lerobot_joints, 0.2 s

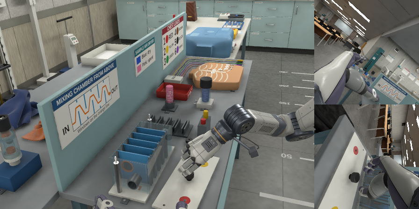R joints 6 41 -15 130 28 -67 -30, 502 -242 63, 51 -34 -79, 57 82 1, 45, tips 15 17 124, 24 77 125, 7 76 125, -10 40 66, -22 39 60. L joints 23 22 17 118 72 -55 48, 563 233 368, 35 -94 -4, -90 -32 -31, 96, tips 15 12 123, 21 -106 124, 4 -106 125, -13 -107 122, -28 -104 102. Torso joints 679. Base. Camera 501 525 674, 11 -89 -45, -99 -10 -4
{"right_j1.pos": 5.6, "right_j2.pos": 40.7, "right_j3.pos": -14.9, "right_j4.pos": 129.9, "right_j5.pos": 27.7, "right_j6.pos": -67.4, "right_j7.pos": -29.9, "right_grip.pos": 46, "right_thumb_x.pos": 14.7, "right_thumb_y.pos": 16.9, "right_thumb_z.pos": 124.0, "right_index_x.pos": 23.9, "right_index_y.pos": 76.7, "right_index_z.pos": 125.3, "right_middle_x.pos": 6.8, "right_middle_y.pos": 76.3, "right_middle_z.pos": 125.3, "right_ring_x.pos": -9.9, "right_ring_y.pos": 40.2, "right_ring_z.pos": 65.7, "right_little_x.pos": -21.6, "right_little_y.pos": 38.6, "right_little_z.pos": 59.6, "left_j1.pos": 22.6, "left_j2.pos": 21.9, "left_j3.pos": 16.6, "left_j4.pos": 118.3, "left_j5.pos": 72.4, "left_j6.pos": -55.5, "left_j7.pos": 47.8, "left_grip.pos": 100, "left_thumb_x.pos": 15.0, "left_thumb_y.pos": 12.0, "left_thumb_z.pos": 123.1, "left_index_x.pos": 21.1, "left_index_y.pos": -105.6, "left_index_z.pos": 124.2, "left_middle_x.pos": 4.0, "left_middle_y.pos": -106.2, "left_middle_z.pos": 125.3, "left_ring_x.pos": -12.6, "left_ring_y.pos": -106.9, "left_ring_z.pos": 121.5, "left_little_x.pos": -28.1, "left_little_y.pos": -104.4, "left_little_z.pos": 102.2, "t1.pos": 678.9, "forward.pos": 0.0, "left.pos": 0.0, "turn_left.pos": 0.0}

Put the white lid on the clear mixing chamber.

{"right_j1.pos": 5.2, "right_j2.pos": 40.6, "right_j3.pos": -15.1, "right_j4.pos": 129.4, "right_j5.pos": 27.4, "right_j6.pos": -66.6, "right_j7.pos": -30.2, "right_grip.pos": 44, "right_thumb_x.pos": 14.8, "right_thumb_y.pos": 19.4, "right_thumb_z.pos": 124.0, "right_index_x.pos": 23.9, "right_index_y.pos": 74.2, "right_index_z.pos": 125.3, "right_middle_x.pos": 6.3, "right_middle_y.pos": 73.9, "right_middle_z.pos": 125.3, "right_ring_x.pos": -9.9, "right_ring_y.pos": 40.4, "right_ring_z.pos": 65.7, "right_little_x.pos": -21.4, "right_little_y.pos": 38.6, "right_little_z.pos": 59.6, "left_j1.pos": 22.6, "left_j2.pos": 21.9, "left_j3.pos": 16.6, "left_j4.pos": 118.3, "left_j5.pos": 72.4, "left_j6.pos": -55.5, "left_j7.pos": 47.8, "left_grip.pos": 100, "left_thumb_x.pos": 15.0, "left_thumb_y.pos": 12.0, "left_thumb_z.pos": 123.1, "left_index_x.pos": 21.1, "left_index_y.pos": -105.6, "left_index_z.pos": 124.2, "left_middle_x.pos": 4.0, "left_middle_y.pos": -106.2, "left_middle_z.pos": 125.3, "left_ring_x.pos": -12.6, "left_ring_y.pos": -106.9, "left_ring_z.pos": 121.5, "left_little_x.pos": -28.1, "left_little_y.pos": -104.4, "left_little_z.pos": 102.2, "t1.pos": 678.8, "forward.pos": 0.0, "left.pos": -0.1, "turn_left.pos": 0.0}
